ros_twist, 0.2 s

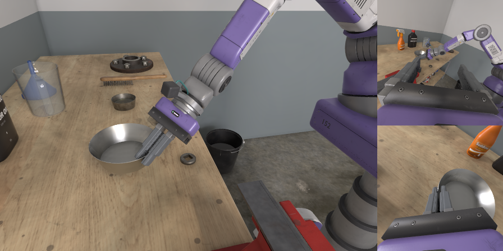R 668 -42 71, 70 32 -63, 63 -69 35, 8. L 338 266 313, 50 -86 -7, -86 -50 13, 94. Camera 678 347 389, -21 -82 -53, -97 24 3

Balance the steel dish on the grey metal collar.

right_twist: {linear: {x: -0.163, y: 0.000, z: 0.005}, angular: {x: 0.02, y: -0.02, z: 0.01}}
right_gripper: {position: 0.000}
left_twist: {linear: {x: 0.000, y: 0.000, z: 0.000}, angular: {x: 0.00, y: 0.00, z: 0.00}}
left_gripper: {position: 0.094}
